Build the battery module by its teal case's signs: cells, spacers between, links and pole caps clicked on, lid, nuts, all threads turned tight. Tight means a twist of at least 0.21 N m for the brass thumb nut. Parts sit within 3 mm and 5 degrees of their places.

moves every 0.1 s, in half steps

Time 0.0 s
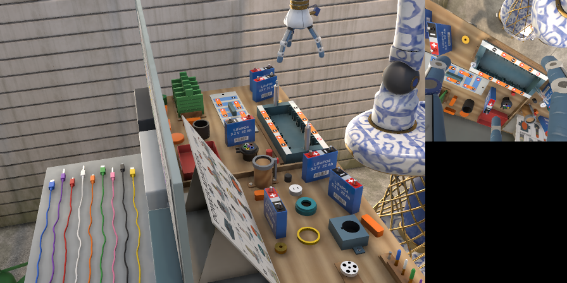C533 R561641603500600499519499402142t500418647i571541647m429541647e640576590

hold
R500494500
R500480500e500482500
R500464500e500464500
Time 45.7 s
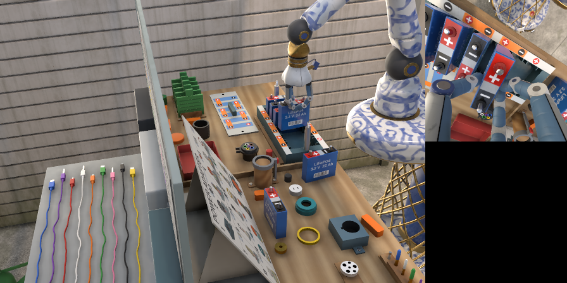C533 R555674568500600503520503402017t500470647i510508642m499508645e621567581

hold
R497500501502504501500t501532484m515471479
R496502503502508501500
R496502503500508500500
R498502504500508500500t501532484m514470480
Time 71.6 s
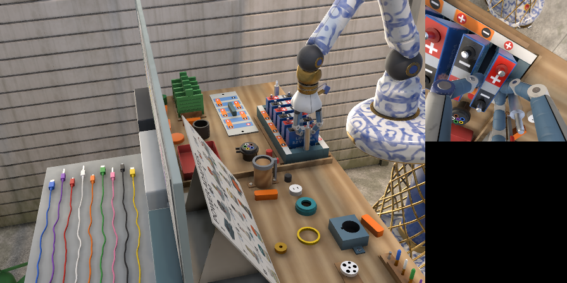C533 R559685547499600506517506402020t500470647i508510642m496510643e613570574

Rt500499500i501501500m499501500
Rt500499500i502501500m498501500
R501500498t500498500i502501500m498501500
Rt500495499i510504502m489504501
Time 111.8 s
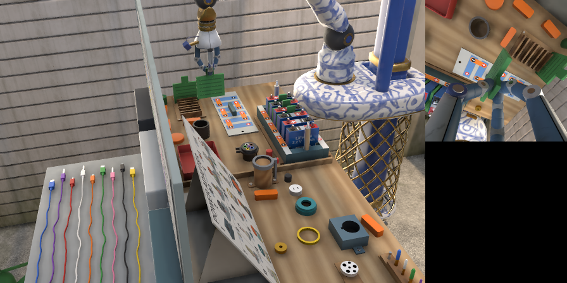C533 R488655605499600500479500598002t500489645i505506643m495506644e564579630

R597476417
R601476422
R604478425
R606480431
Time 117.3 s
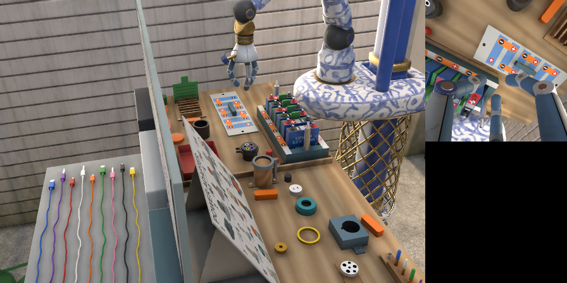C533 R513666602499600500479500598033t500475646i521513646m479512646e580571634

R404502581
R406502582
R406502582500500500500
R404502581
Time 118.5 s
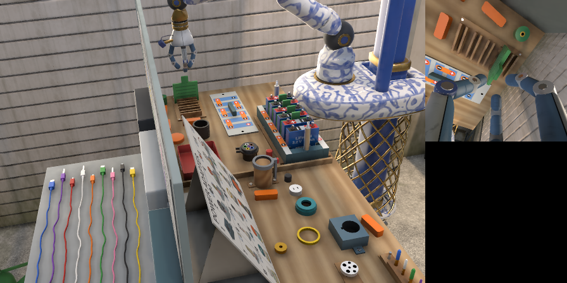C533 R460667647501600500480500598033t500475646i521513646m479512646e540598645

hold
hold
hold
R500512500
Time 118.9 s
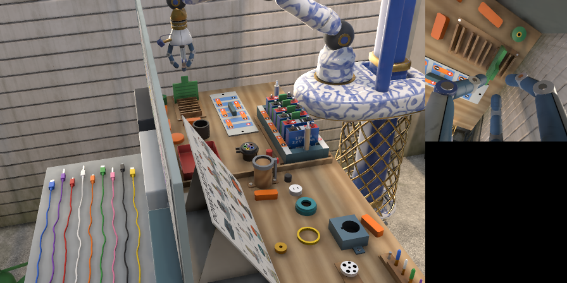C533 R459667648500600500480500598033t500475646i521513646m479512646e540598645

R502524501
R503532499
R503534499
R502534501
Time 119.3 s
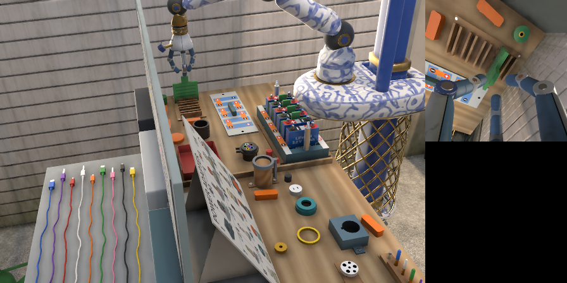C533 R460673648500600500480500598033t500475646i521513646m479512646e539599645

R500532500t500502500i498499500m502499500
R502530501t500505500i497498500m503498500
R500526500i497498500m503498500
R500516500t500505500i497498500m504498500
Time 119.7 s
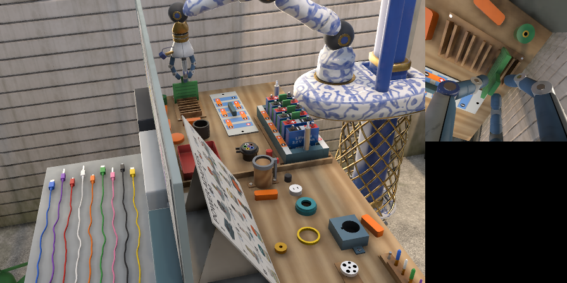C533 R460680648500600500480500598027t500479646i519511646m481511646e538600644

Rt500505500i496498500m504498500
hold
Rt500504500i496498500m504498500
Rt500504500i496498500m504498500
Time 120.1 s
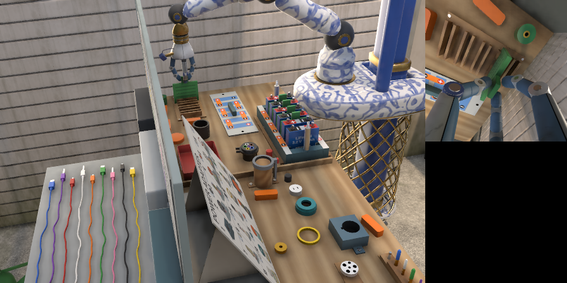C533 R459680648500600500480500598018t500484646i516509646m485509646e538600644

Rt500504500i496498500m504498500
Rt500505500i496498500m504497500
Rt500499500i496497500m500499500
Ri496497500m499500500
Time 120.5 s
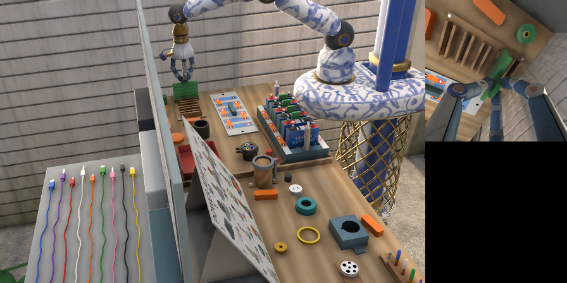C533 R459680648500600500480500598013t500486647i512508647m488508647e538600644

Ri495496499
Ri495496500
Ri495496500
Rt500510495i490493493m511493494
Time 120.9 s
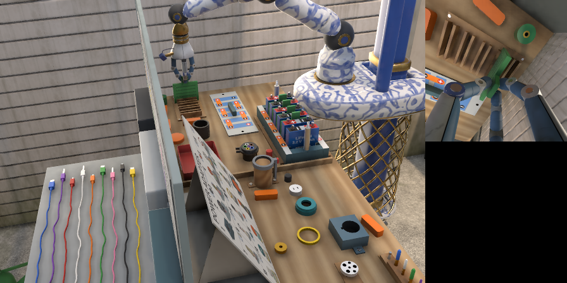C533 R459680648500600500480500598012t500484647i508506648m487508647e538600644

Rt500524486i474484477m528484479
Rt500535474i464478458m538478461
Rt500536472i465477457m535479463
Rt500535473i466477459m534479462
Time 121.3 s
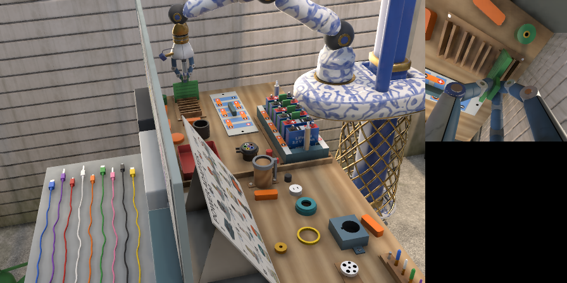C533 R459680648500600500480500598002t500487645i504505644m494505643e538600644

Rt500533475i465477458m534479463
hold
R500496500
R500482500
R500464500
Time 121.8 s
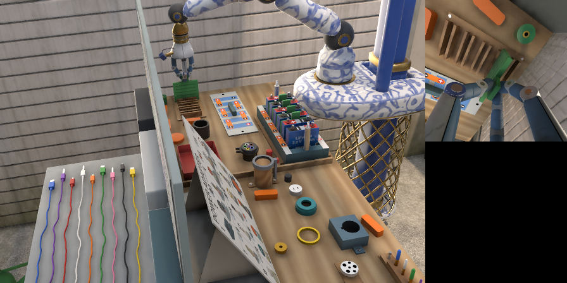C533 R459679648500600500480500598002t500488645i504505644m494506643e539600644

R500448500
R501442498
R507450495
R517460484
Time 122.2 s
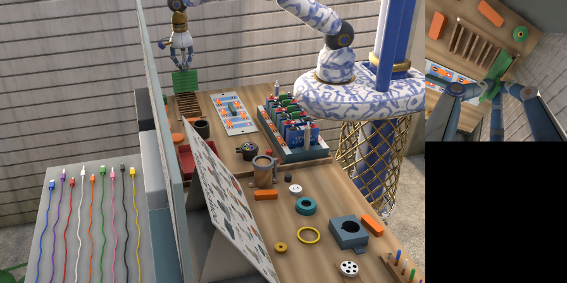C533 R460668647500600500480500598002t500488645i503505644m494506643e541597645

R540468462
R562472442
R582470425
R591468416
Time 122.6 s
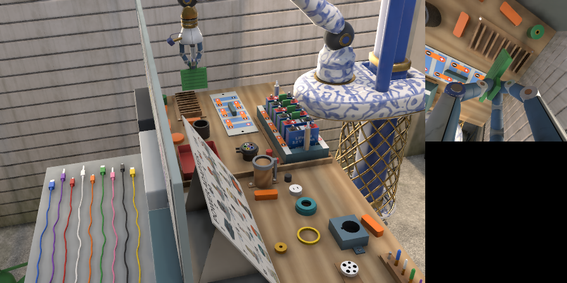C533 R472662636499600500480500598002t500488645i503505644m494506643e552586640

R595466412
R593466411
R593468411
R596468410
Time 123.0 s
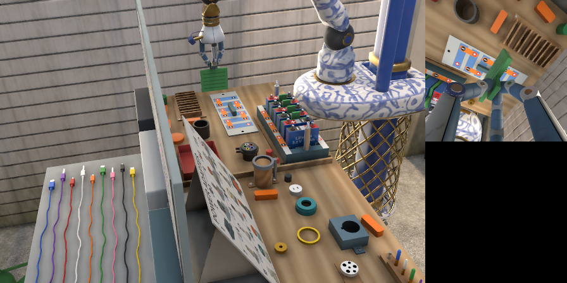C533 R492656618499600500480500598002t500488645i503505644m494505643e569575636

R595466412
R593466411
R593468411
R596470410498498499500
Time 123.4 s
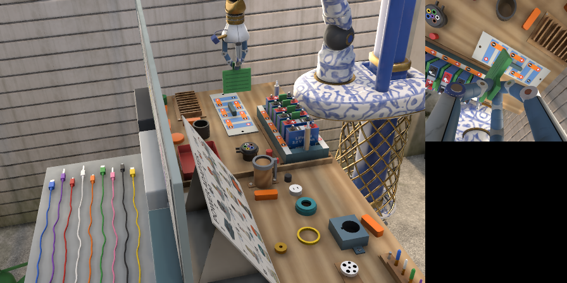C533 R509650602499600500480500598002t500488645i503505644m494505643e582570636

R595472412
R595476412
R596480410
R596486410
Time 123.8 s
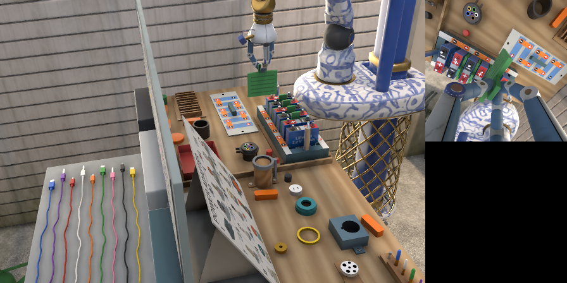C533 R532644581499600500479500598002t500488645i503505644m494505643e590568635

R597492408
R593502411
R586522421
R573542434
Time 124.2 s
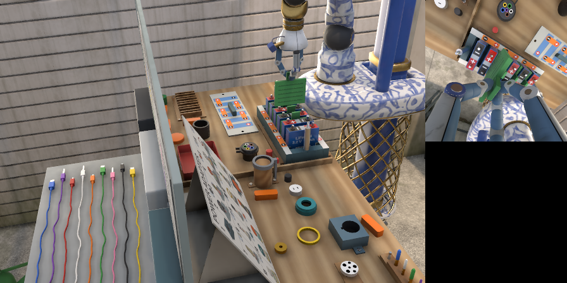C533 R552645562499600500479500598002t500488645i503505644m494505643e593568630

R546546459
R521540482
R506524497
hold
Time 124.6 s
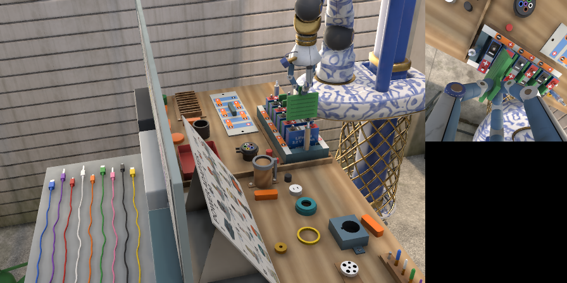C533 R558653557499600500479500598002t500488645i503505644m494505643e593570626

R500500500
hold
hold
hold
R497512501499496502500
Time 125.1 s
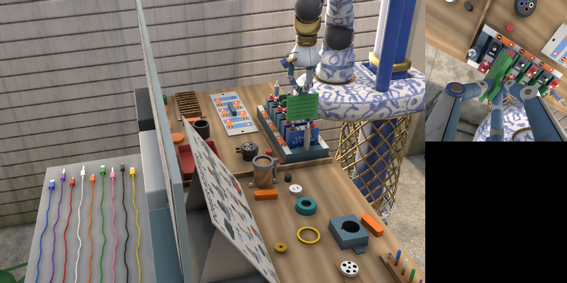C533 R558653556499600500479500598002t500488645i503505644m494505643e593570626

R497528501500494504500
R500540500
R500546500499496502500
R500550500
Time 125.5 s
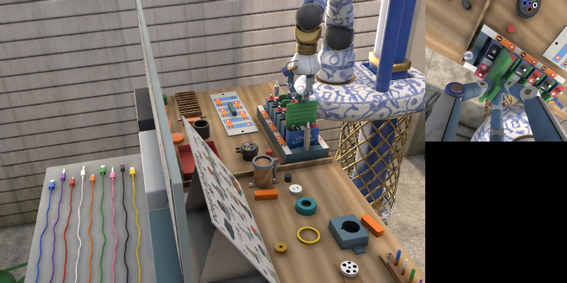C533 R558661556497600499476500597002t500488645i503505644m494505643e593570625

R499548502500500500500
R500542500
R500534500
R500530500
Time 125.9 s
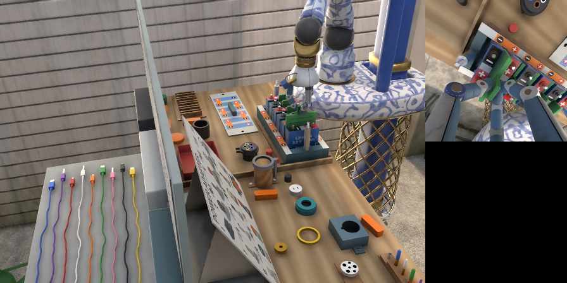C533 R557670556498600500476500597002t500488645i503505644m494505643e591572622

R500530500
R500530500
R499530502
R500528500
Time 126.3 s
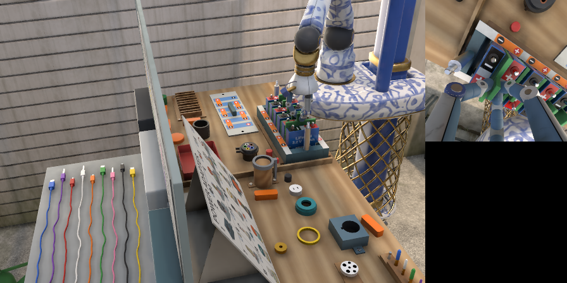C533 R557677556497600500476500597002t500488645i503505644m494505643e590574619

R500526500
hold
R502504501
hold
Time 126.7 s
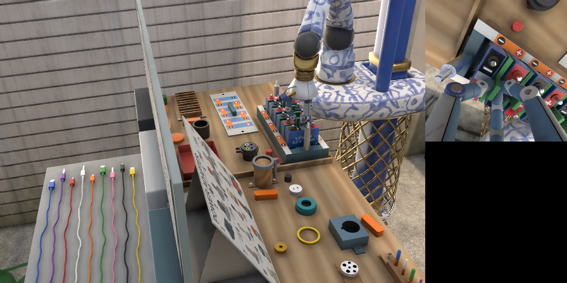C533 R557680556497600500476500597002t500488645i503506644m494506643e589574618

hold
R500500500
hold
R500502500
hold
R498502499
hold
Rm534478463
hold
Rt500518489i479486482m520487484
R500504500t500501500i499500500m501500500
Rt500499500i501500500m499500500
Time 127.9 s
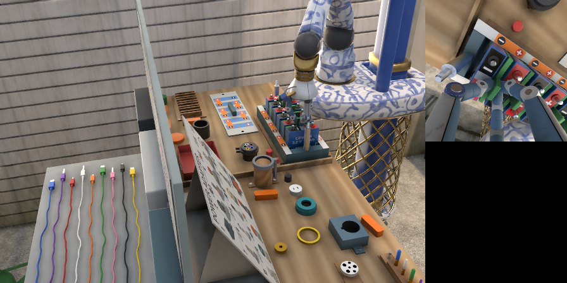C533 R557680556497600499476500597003t500487645i504506645m493506643e589574618

Rt500498500i501500500m499500500
R500502500t500498499i501500499m499500499
R498500499t500497500i502501500m499500500
R498488499t500493501i510503501m495502501
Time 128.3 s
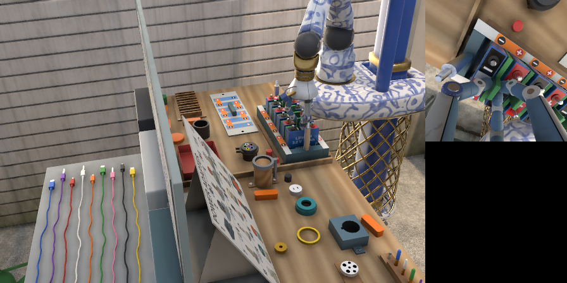C533 R557680556497600499476500597008t500484644i506508645m491507644e589574618

R499468502t500491502i511503501m493502502
R489454508t500492501i512504501m491503502
R468450517t500490501i513505501m488506502
R439460531503502499500i511505501m489506501
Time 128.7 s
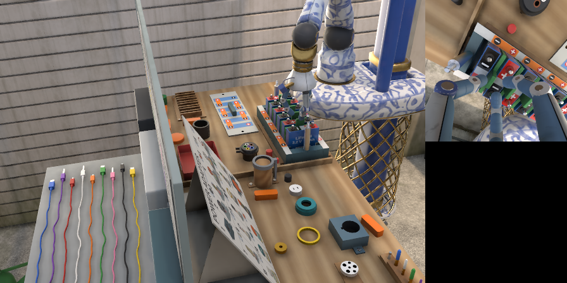C533 R554672558497600499476500597028t500475646i518511646m482510646e590572621

R411478546504502500500t500496501
R392494557504502500500t500499500
R385508562504504500500
R384516564504504500500
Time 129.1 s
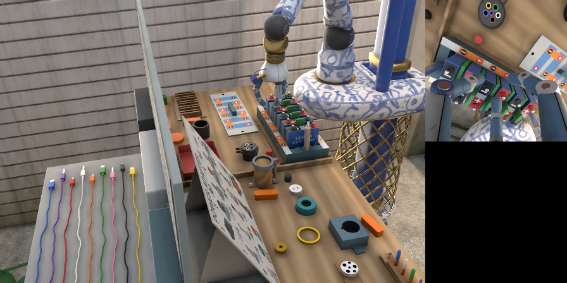C533 R534670569498600502478497597043t500470647i525515647m475515646e583574623

R386522563506504501500
R386526563
R387528561504504502500
R387530561504504502500
